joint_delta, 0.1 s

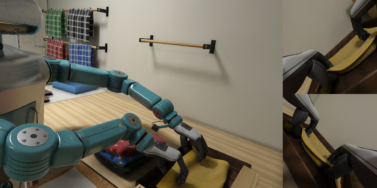R joints 88 -9 -85 57 14 -73 83, 703 70 38, 35 -4 -94, 93 -11 35, 17, tips 15 32 124, 21 64 125, 4 64 125. L joints 95 37 -93 67 61 -23 28, 769 217 38, 33 -12 -94, -88 32 -35, 18, tips 16 -31 124, 21 -64 125, 4 -64 125. Torso joints 160. Base. Camera 696 -465 462, -22 93 -28, 96 25 8

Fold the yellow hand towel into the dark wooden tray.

R503497506492511502489510t500495500i500502500m500502500 L509494493490532492476511t498506500i500498500m500498500
